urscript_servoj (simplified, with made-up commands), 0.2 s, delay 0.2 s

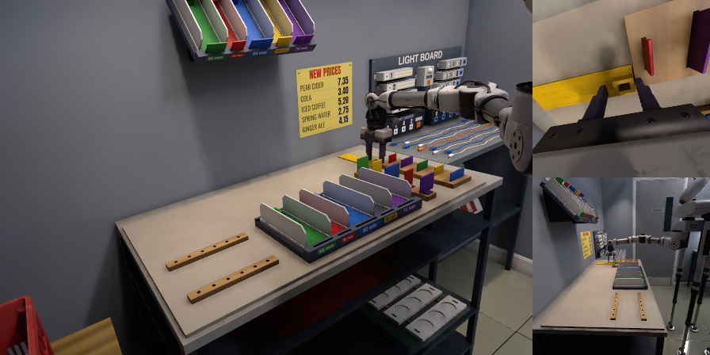R joints 49 94 -99 53 -81 85 94, 864 -259 38, 0 0 -100, -100 0 0, 49. Torso joints 638. Base. Camera -8 740 484, 81 -47 -36, -53 -84 -9
servoj([0.8495, 1.6369, -1.7301, 0.9229, -1.4179, 1.4831, 1.6335])
rq_move(141)
set_torso([0.638])
set_base([0.000, 0.000, 0.0000])

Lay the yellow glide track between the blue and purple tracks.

servoj([0.8402, 1.6357, -1.7312, 0.9085, -1.4175, 1.4850, 1.6275])
rq_move(142)
